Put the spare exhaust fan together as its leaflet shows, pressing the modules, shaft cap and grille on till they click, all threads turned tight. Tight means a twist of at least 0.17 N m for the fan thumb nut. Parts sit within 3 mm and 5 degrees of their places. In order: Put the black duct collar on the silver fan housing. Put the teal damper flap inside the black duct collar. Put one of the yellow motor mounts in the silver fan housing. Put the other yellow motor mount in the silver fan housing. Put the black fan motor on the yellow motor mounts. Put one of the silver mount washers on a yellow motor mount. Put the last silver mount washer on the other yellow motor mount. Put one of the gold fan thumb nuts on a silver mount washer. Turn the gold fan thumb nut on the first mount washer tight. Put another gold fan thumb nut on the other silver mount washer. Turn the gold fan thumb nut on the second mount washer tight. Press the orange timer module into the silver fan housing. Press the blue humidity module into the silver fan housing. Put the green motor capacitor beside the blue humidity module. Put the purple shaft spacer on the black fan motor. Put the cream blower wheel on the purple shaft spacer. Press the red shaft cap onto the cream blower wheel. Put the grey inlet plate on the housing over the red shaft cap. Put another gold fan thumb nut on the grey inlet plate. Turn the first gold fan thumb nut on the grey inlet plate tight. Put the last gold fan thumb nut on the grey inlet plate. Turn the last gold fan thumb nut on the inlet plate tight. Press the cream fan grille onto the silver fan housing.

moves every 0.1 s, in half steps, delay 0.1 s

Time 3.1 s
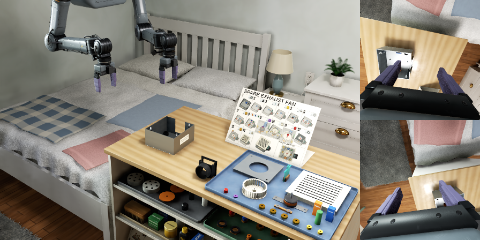C525 R410672712500600500560500580094e338627764 L488673745500600500560500580094e450626826

hold
L502498498
L510494495498506494500
L525484485495514486500
L541472476491524479500
L556460467490534471500
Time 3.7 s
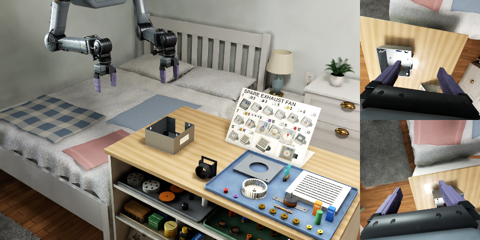C525 R410672712500600500560500580094e338627764 L492670742507600497566498575094e454626827

L564446458490544463500
L569434450490554455500
L567422444491562449500
L559414441493570444500
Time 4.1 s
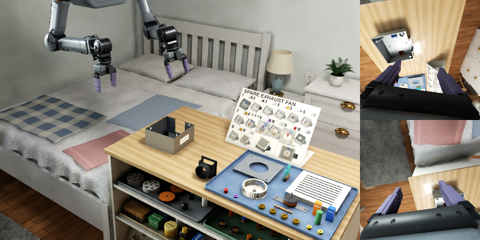C525 R410672712500600500560500580094e338627764 L504660734529594485583483553094e463623828

L546408438497580440500
L531412444504586436500
L515422453510592434500
L498438470518594435500e592434543
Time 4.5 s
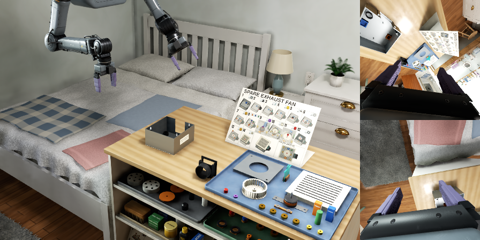C525 R410672712500600500560500580094e338627764 L514640721551575458583444501094e483615833

L488458491526594437500e591424547
L495474520533590442500e587414553
L509484547537578450500e577406558
L526492572539566456500e567398564
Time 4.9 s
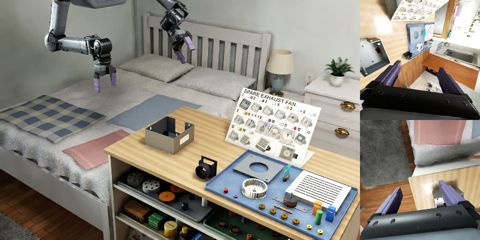C525 R410672712500600500560500580094e338627764 L513630719545561435528421445094e503598843

L537500594542558462500e556396569
L541506619548552469500e544396575
L544508639550546475500e528400578
L543510655551540483500e515404581
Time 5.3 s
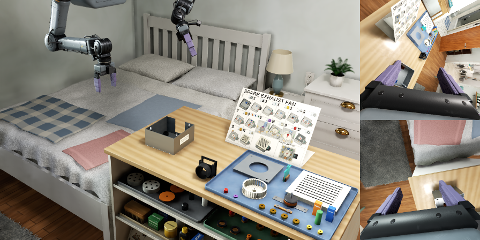C525 R410672712500600500560500580094e338626765 L521630739535570437475442422094e515576858

L539508666551532491500e503410582
L532502672550526497500e492424578
L520500673546520501500e482432579
L507496667542516506500e476444577
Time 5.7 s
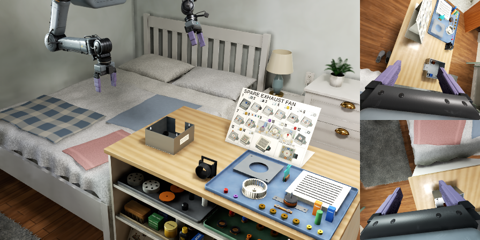C525 R410672712500600500560500580094e338627765 L529631775528586458450476417094e517557876

L493494658537512512500e470458570
L482494647533508516500e468468564
L475492631529506516500e465474556
L468492614525504517500e467486548
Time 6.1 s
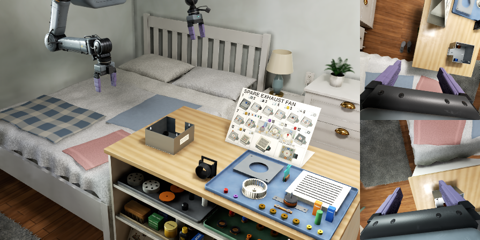C525 R410672712500600500560500580094e338627765 L529630809518596481442495419094e510547893

L465492596519502517500e468492542
L466494576515500515500e474494535
L471494560511500513500e476494527
L475496545507502512500
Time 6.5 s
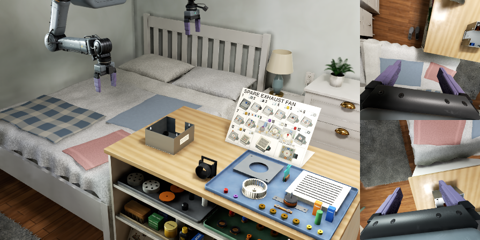C525 R410672712500600500560500580094e338627764 L521628831507600496441500420094e503544904

L480496529506500508500
L489498515504500504500
hold
L500500502
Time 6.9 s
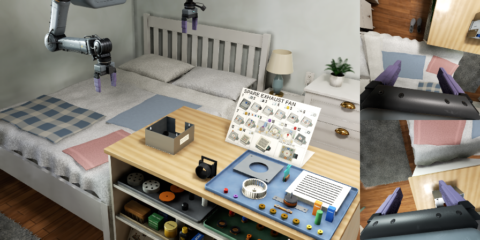C525 R410672712500600500560500580094e338627764 L517627839500600500440500420094e500545907

hold
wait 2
R504500500500498500500
R512498499498492498500
R526496495494484498500
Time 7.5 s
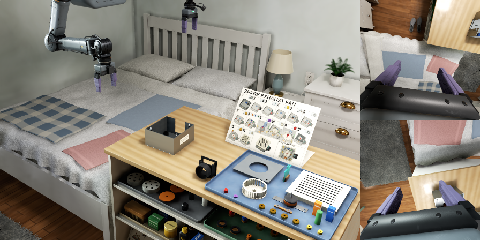C525 R411672712500600500559500581094e338627764 L517627839500600500440500420094e500545907

R540494494490474497500
R552490493488466495500
R562488496486458495500
R572486498484448495500
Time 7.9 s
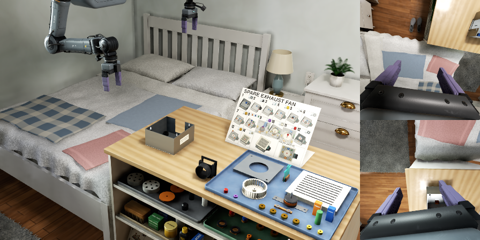C525 R422670710504599491535507593094e340628756 L517627839500600500440500420094e500545907

R580484501480440495500
R586484505476434497500
R586486507474428499500
R584488511472422500500
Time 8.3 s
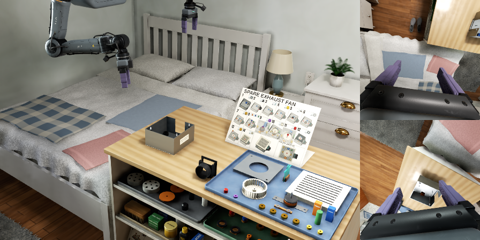C525 R438667711512597480494521598094e344629745 L517627839500600500440500420094e500545907

R577492516468416504500
R567500516465412508500
R555506511465410510500
R544512504465412512500
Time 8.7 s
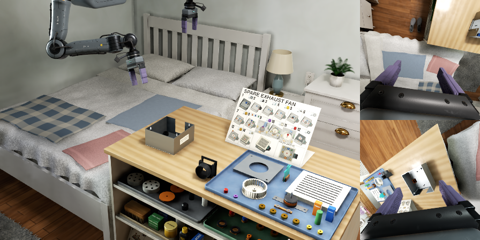C525 R454666714525591468437540566094e351626726 L517627839500600500440500420094e500545907

R533512492465418512500e526454401
R525508479469426510500e524444401
R520500469478434507500e519438409
R516488465486442505500e515434417
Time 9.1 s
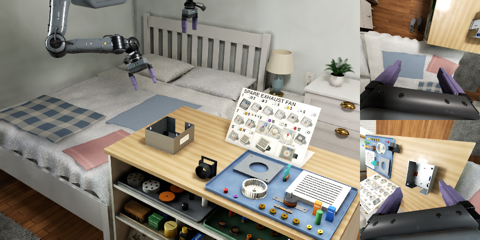C525 R461668711538585464410543507094e356616705 L517627839500600500440500420094e500544907

R510476463490450503500e512428423
R502468464494456504500e508422426
R492462463496460508500e506420434
R482458463497464510500e501416442
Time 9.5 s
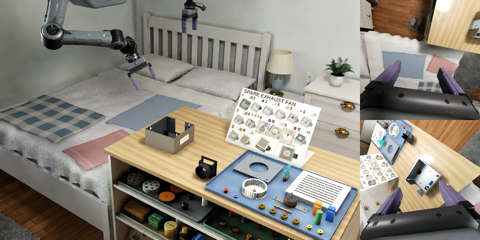C525 R462662702547585474413538467094e359596684 L517627839500600500440500420094e500544907

R472460462497468512500e497416450
R458462460497472516500e490418455
R448464457499478520500e486422463
R438464454501482522500e482422471
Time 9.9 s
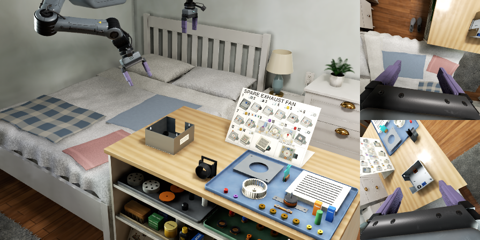C525 R453653693541589482419527448094e357578674 L517627839500600500440500420094e500545907

R432464456501486522500e475426477
R426466458503492522500e471432482
R424466464505496522500e469438488
R422466468505498522500e466442492
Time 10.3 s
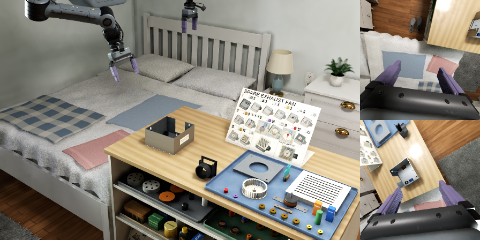C525 R439647685529595486419516443094e352566670 L517627839500600500440500420094e500545907

R423468474505500520500e468452498
R425470478507502518500e466460502
R431470484509504519500e468464502
R437474488509504517500e472474504
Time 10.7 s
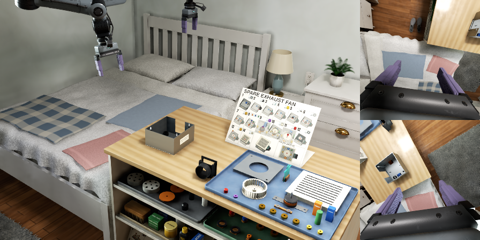C525 R422640679515598491417507444094e344555670 L517627839500600500440500420094e500544907

R444476493507504514500e474476505
R448478495507506512500e478480505
R456482498507506510500e476486507
R464486500506504508500e482490505
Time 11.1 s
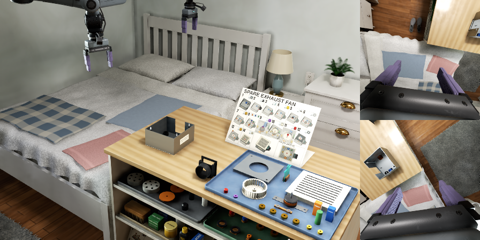C525 R409634678505600496415502448094e337549671 L517627839500600500440500420094e500545907

R472488502504504506500e486490503
R478492503504504504500
R486494501504502504500
hold
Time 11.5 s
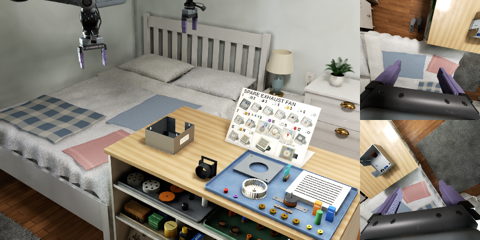C525 R403632678500600500413500450094e333547673 L517627839500600500440500420094e500545907

hold
hold
hold
R500500500 B500498502
B499495505
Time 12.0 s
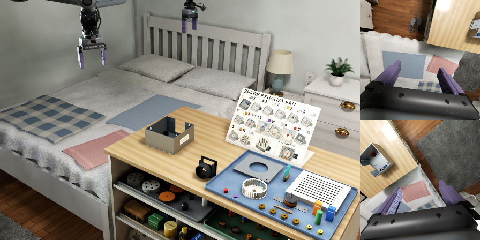C525 R403632678500600500413500450094e333547673 L517627839500600500440500420094e500545907

B498491509
B497486514
B496482518
B495478521
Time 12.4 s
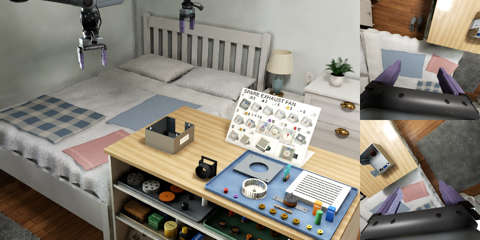C525 R404632676500600500415500447094e334547668 L512627840500600500443500418094e494545908

B494475525
B493471530
B493467533
B493463536
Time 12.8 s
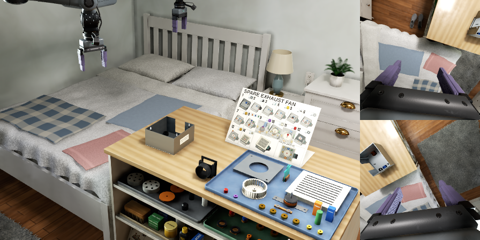C525 R406632669500600500420500440094e337547657 L500627842500600500450500414094e478545908

B492460540
B491457544
B491453547
B491450549
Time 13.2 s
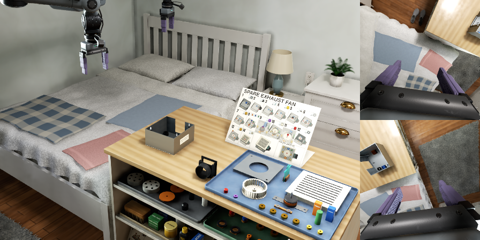C525 R410632660500600500428500431094e342547639 L481627843500600500461500408094e452545906

B490447552
B489445555
B489442558
B489439561
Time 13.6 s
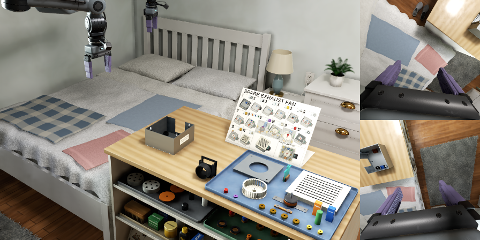C525 R416632648500600500440500420094e353547617 L457627840500600500477500403094e419545897

B489437563
B488435564
B488433566
B488432568
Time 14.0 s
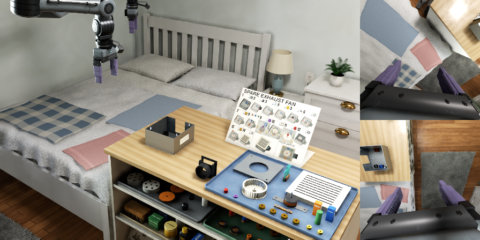C525 R427632635500600500457500410094e370547594 L430627832500600500496500400094e381545881

B488431570
B488429571
B488428571
B487427572
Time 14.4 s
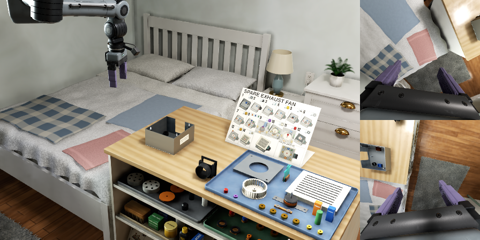C525 R441632624499600500477500403094e395547572 L401627817500600500518500402094e344545855

B487427573
B487427573
B488426573
B488426573
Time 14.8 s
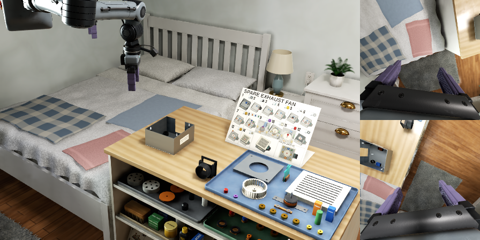C525 R460632616499600500503500400094e432547552 L374627792500600500542500409094e305545810

B488427573
B487428572
B487429571
B488430570
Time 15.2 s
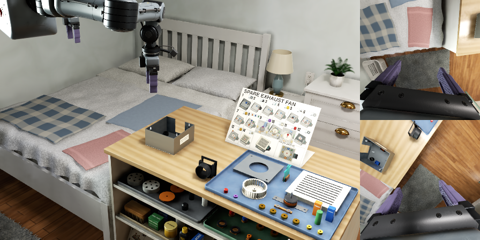C525 R476632613500600500522500402094e457547545 L357627769500600500559500419094e288545778

B488431568
B488432567
B488434565
B489437563
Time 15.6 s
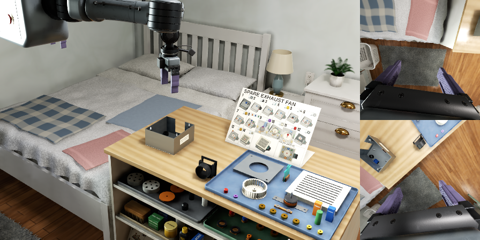C525 R494632613500600500542500409094e490547542 L344627740500600500574500433094e275545735

B489439561
B489441559
B489443556
R500500500 B490446554
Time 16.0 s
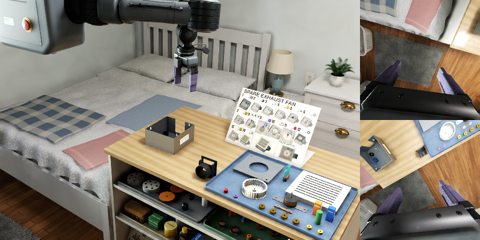C525 R509632616500600500558500419094e518547546 L338627714500600500585500448094e272545695

B490449551
B491452548
B491456545
B492459541
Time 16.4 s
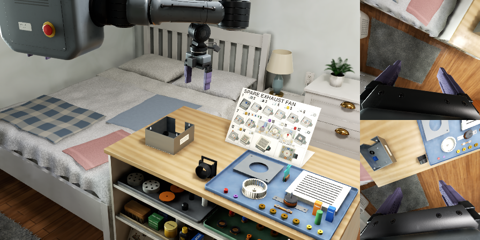C525 R521632620500600500570500428094e542547553 L337627691500600500592500462094e275545661

B492462537
B493466534
B493470531
B494473527
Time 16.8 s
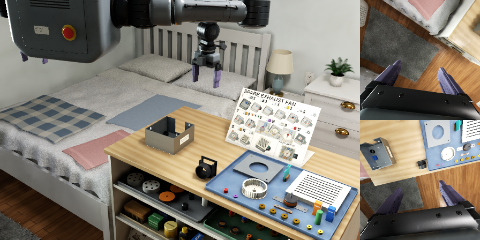C525 R530632626500600500578500438094e561547563 L339627673500600500596500473094e281545632

B495477523
B496481519
B497485515
B497489511
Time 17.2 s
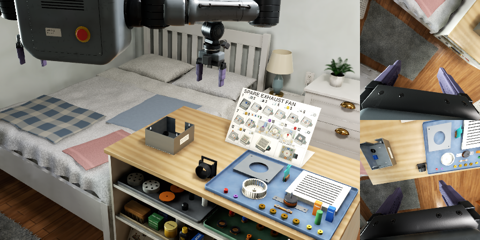C525 R534632628500600500582500443094e569547568 L341627664500600500598500479094e286545619

B498493507
hold
hold
hold
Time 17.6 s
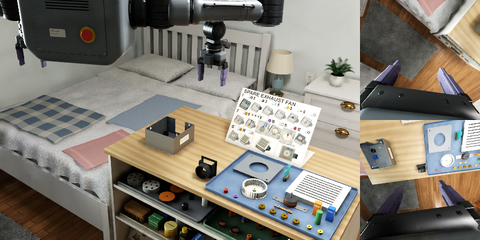C525 R535632629500600500583500444094e571547569 L341627662500600500598500481094e287545617

hold
hold
R500502500 L500502500
R500506500e500506500 L500506500e500506500
R500514500e500516500 L500514500e500516500
